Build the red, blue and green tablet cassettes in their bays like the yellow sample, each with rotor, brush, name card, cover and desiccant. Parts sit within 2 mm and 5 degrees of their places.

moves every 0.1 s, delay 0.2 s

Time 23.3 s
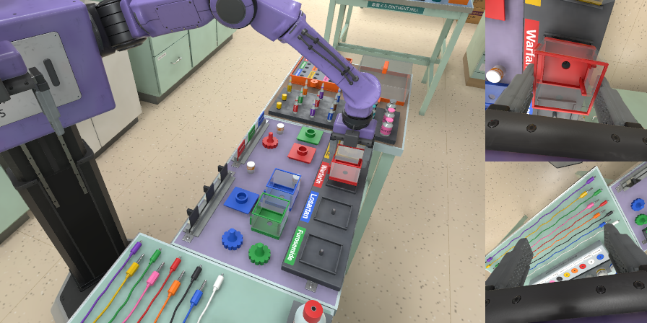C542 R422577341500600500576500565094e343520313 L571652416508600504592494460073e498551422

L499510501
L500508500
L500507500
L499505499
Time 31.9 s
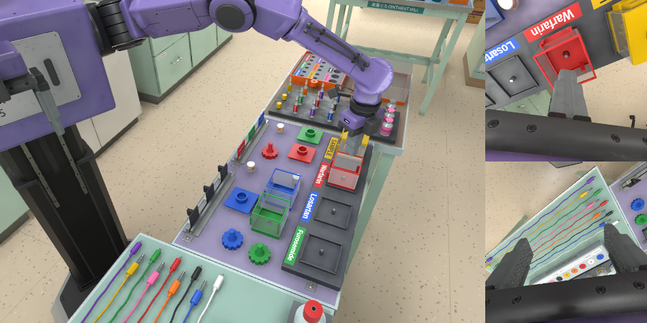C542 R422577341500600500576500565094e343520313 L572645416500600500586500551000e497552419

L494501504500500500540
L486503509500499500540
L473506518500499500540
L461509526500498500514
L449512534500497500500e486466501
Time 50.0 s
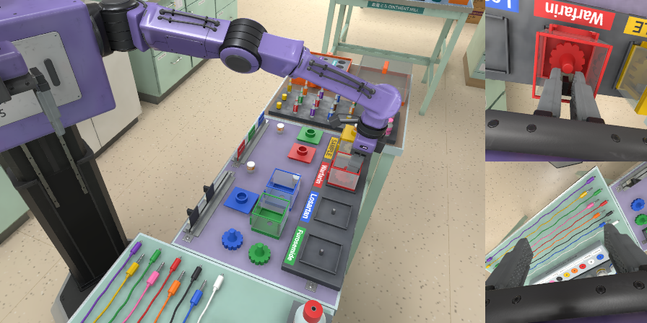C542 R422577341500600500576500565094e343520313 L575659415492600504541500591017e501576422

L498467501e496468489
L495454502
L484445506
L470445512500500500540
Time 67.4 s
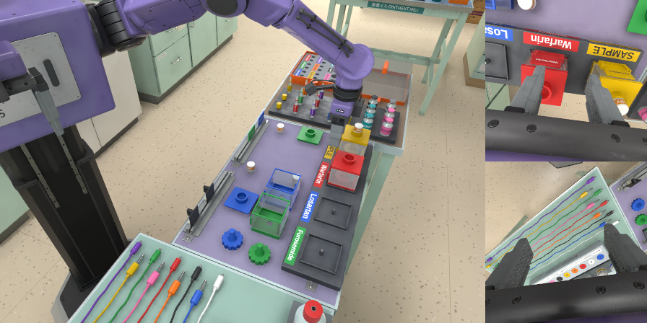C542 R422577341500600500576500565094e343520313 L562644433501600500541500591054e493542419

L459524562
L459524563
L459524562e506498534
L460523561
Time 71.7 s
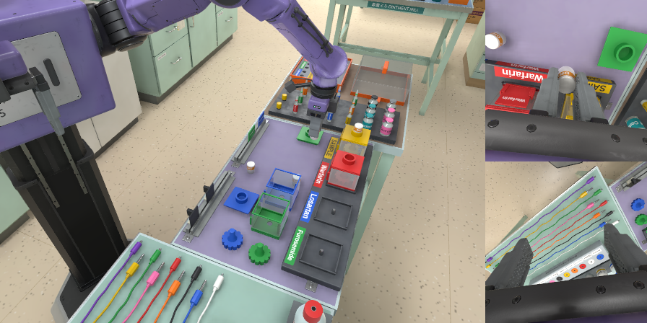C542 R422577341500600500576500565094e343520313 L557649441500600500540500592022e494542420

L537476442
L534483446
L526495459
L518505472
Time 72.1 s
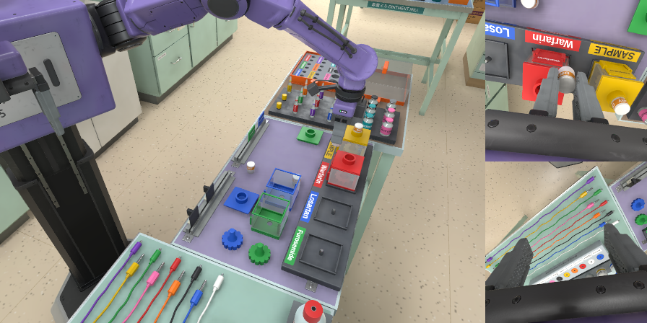C542 R422577341500600500576500565094e343520313 L568641423499600500540500592022e494547416

L510509486
hold
hold
hold
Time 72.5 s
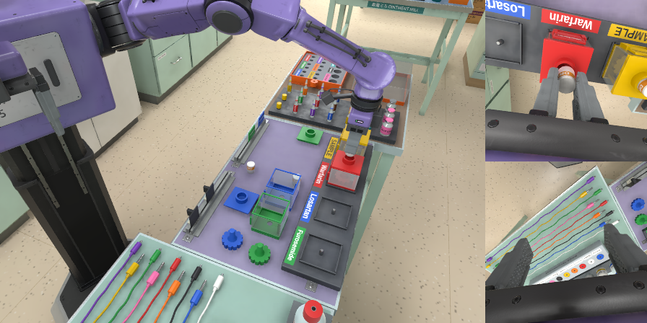C542 R422577341500600500576500565094e343520313 L572643416499600500540500592022e496552416

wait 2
L499501500501501501500
L499503500
L499504499
L499505499
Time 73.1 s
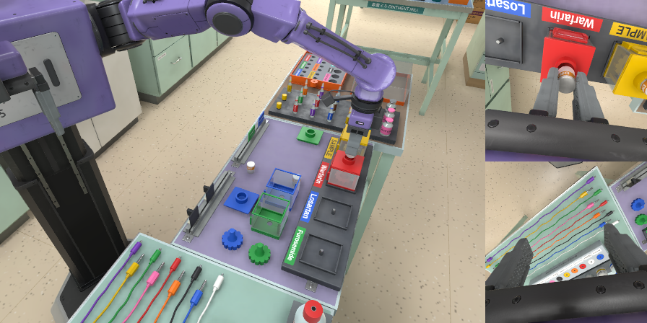C542 R422577341500600500576500565094e343520313 L572643416499600500540500592022e496553416

L499506499
L500507500
L500509501
L500511501
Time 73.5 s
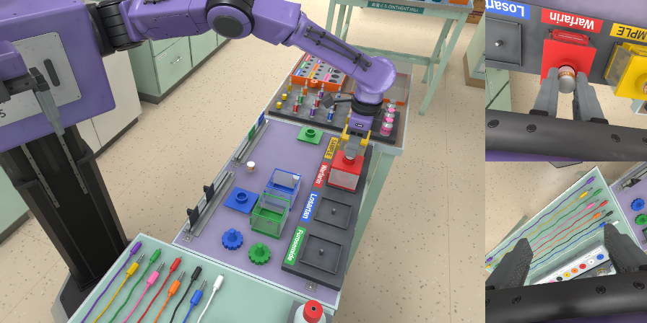C542 R422577341500600500576500565094e343520313 L572645416499600501541500591022e496554415

L500514501
L500517501
L500519501
L501519501
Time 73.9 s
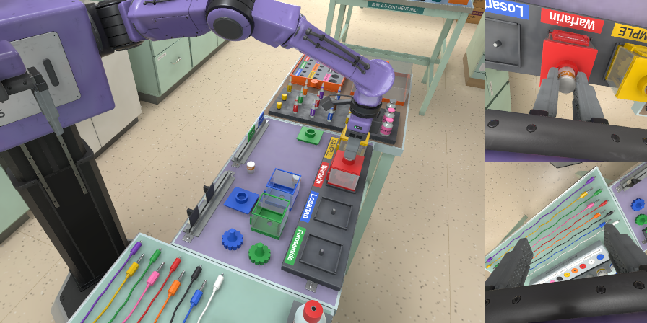C542 R421577341500600500576500565094e343520313 L572646416499600501541499591022e497556416

L501517501
hold
L501509501
L501504501
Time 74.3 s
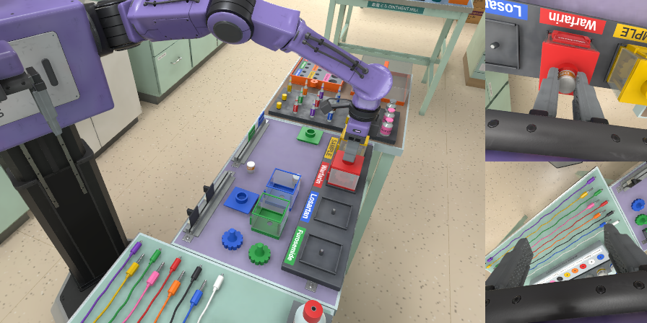C542 R421577341500600500576500565094e343520313 L572648416500600501541499591022e497557416

L501502501
L501500501
hold
hold
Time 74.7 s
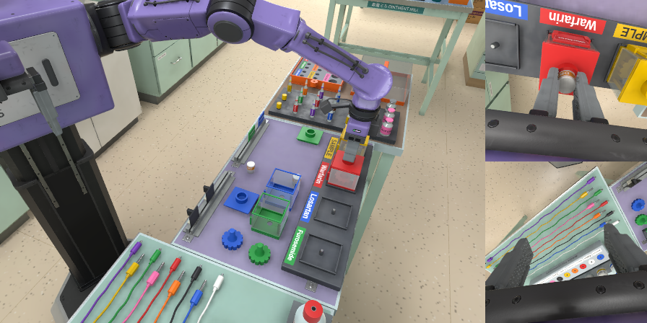C542 R421577341500600500576500565094e343520313 L572648416499600501541500591022e497556416

hold
hold
hold
L500500501500500501511
hold
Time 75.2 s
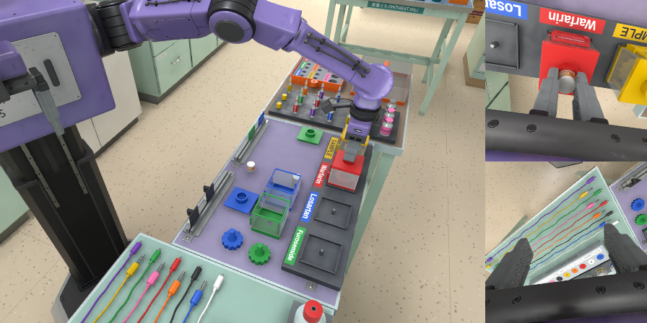C542 R422577341500600500576500565094e343520313 L572648416499600501541500591022e497556416

hold
hold
L499499499
L499492499e497496496
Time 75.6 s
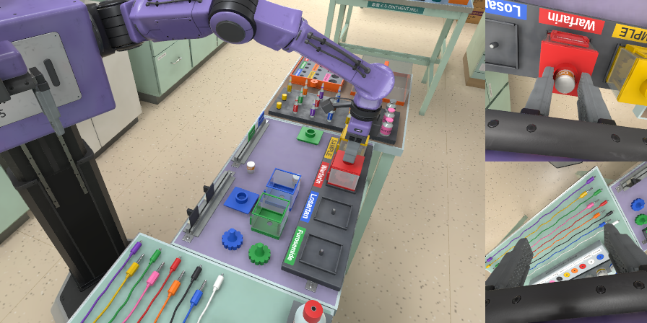C542 R422577341500600500576500565094e343520313 L572648416498600501541500591033e497557416

L497484498500500500540
L484480495500500500540
L467482490500500499540
L447494485500500499514
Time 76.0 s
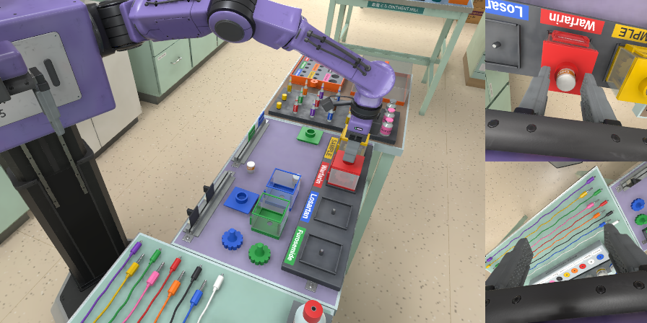C542 R422577341500600500576500565094e343520313 L571645416498600501541500591072e496554415

L434506482
L427516481e463466468
L425522481500499500500e464473470
L428524481e466479474
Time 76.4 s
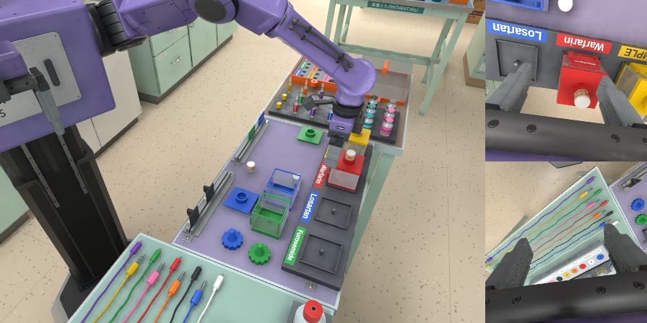C542 R422577341500600500576500565094e343520313 L555645411500600500541500591086e487541407

L432523483500499500500e470483479
L444518486e476487485
L457513490e483491489
L474508494
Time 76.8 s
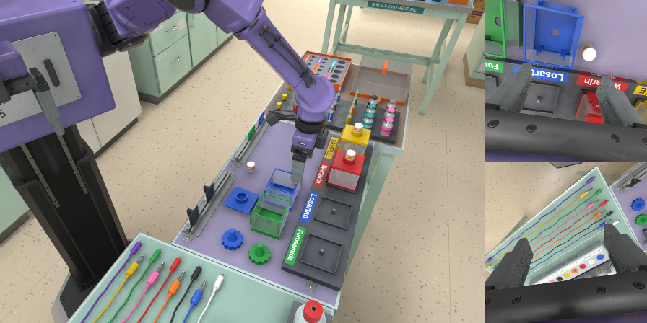C542 R422577341500600500576500565094e343520313 L535652405500600500540500592086e477535400

hold
L495502499
hold
hold
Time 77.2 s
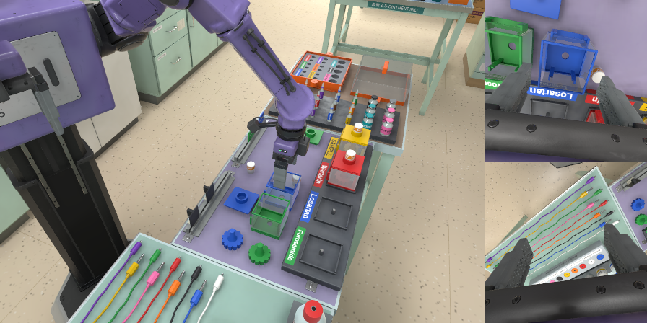C542 R422577341500600500576500565094e343520313 L528654404500600500540500592086e475534398

hold
L500506499
L500514499
L500522499
L500526500
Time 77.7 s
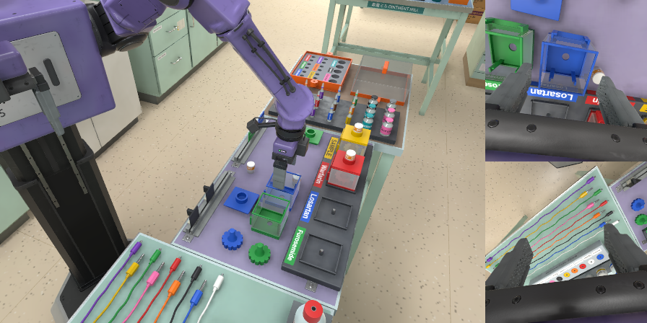C542 R422577341500600500576500565094e343520313 L528654404500600500540500592086e475535398

L500525500
L500520500
L500512500
hold
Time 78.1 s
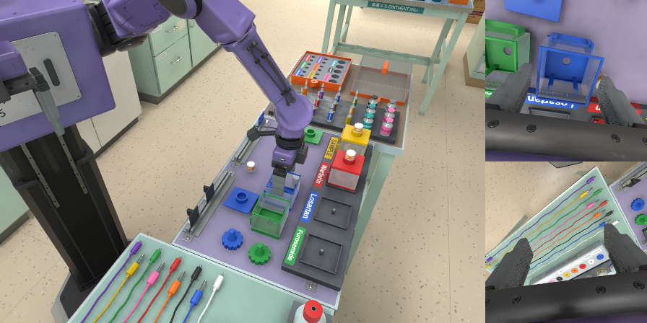C542 R422577341500600500576500565094e343520313 L528661404500600500540500592086e479539398

hold
hold
hold
L500500500499500500460
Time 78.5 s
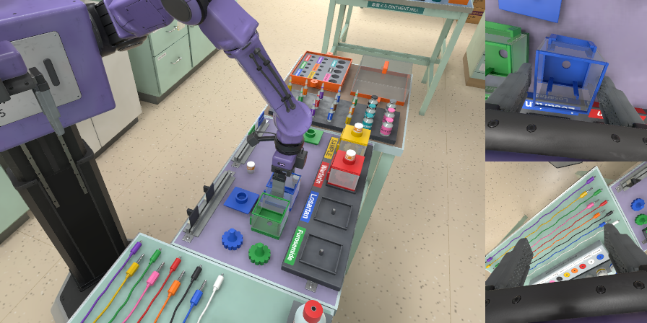C542 R422577341500600500576500565094e343520313 L528664404500600500540500592086e479540398

L500500500499500500460
L500500500500500500460
L500500500500500500490
L500497500500500500490
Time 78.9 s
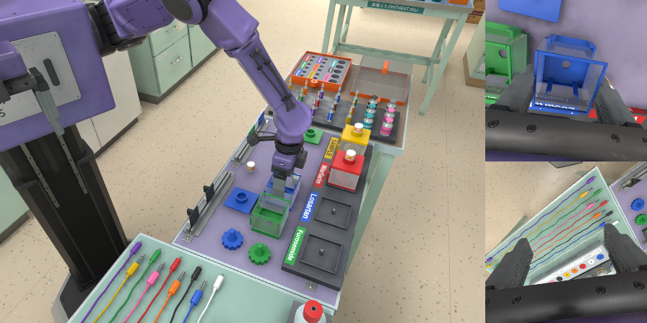C542 R422577341500600500576500565094e343520313 L528664404500600500540500592073e480540398

L500490500500500500490
L503479499
L508465496e485483498
L520459489499500499500e487485499
